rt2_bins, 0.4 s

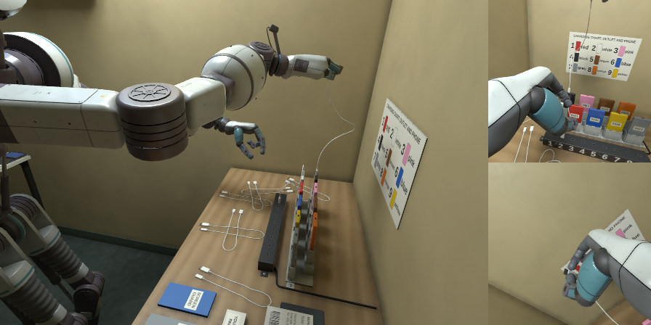R 982 122 591, 75 60 -27, 62 -78 0, 2, tips 24 41 133, 27 71 136, 9 56 79. L 763 206 272, 32 -64 -70, -94 -14 -31, 14, tips 21 -34 153, 23 -82 155, 9 -54 93. Base. Camera 611 -797 718, 9 89 -44, 100 -10 2

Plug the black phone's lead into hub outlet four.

0 106 134 102 128 127 116 255 128 128 128 128 128 128 128 128 128 111 134 136 47 124 125 225 128 128 128 128 128 128 128 128 128 128 128 128
